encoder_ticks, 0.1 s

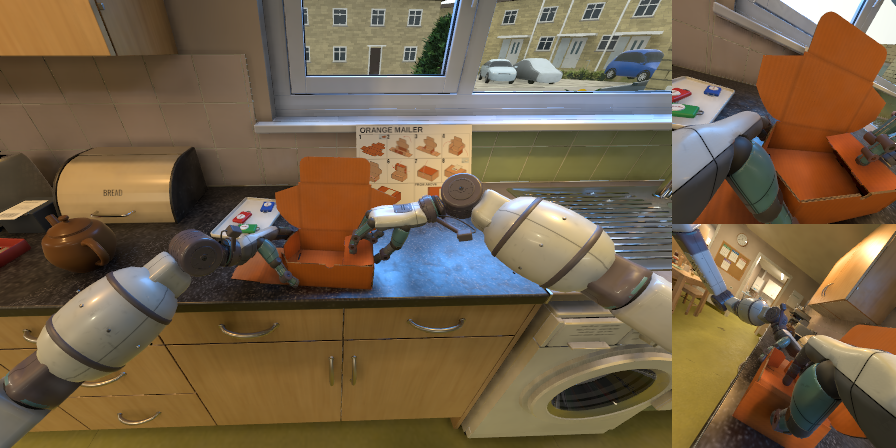R joints 87 47 -57 96 118 -58 -56, 721 -75 71, 2 43 -90, 5 90 43, 27, tips 21 25 153, 22 89 154, 9 54 86. L joints 60 45 -34 109 67 -47 53, 746 96 26, -2 -79 -62, -100 4 -1, 119, tips 17 19 147, 28 -142 143, 6 -139 151. Torso joints 427. Base. Head 0 34. Camera 228 0 489, 83 0 -56, 0 -100 0
3036,2581,1396,3143,3392,1386,1415,27,21,25,153,22,89,154,9,54,86,2728,2555,1667,3288,2805,1508,2646,119,17,19,147,28,-142,143,6,-139,151,427,0,0,2048,2047,2435

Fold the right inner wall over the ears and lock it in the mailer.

3032,2578,1397,3141,3395,1390,1409,23,22,28,153,22,90,154,9,54,89,2729,2552,1665,3288,2801,1506,2650,119,20,12,149,29,-140,144,6,-135,152,427,0,0,2048,2046,2435
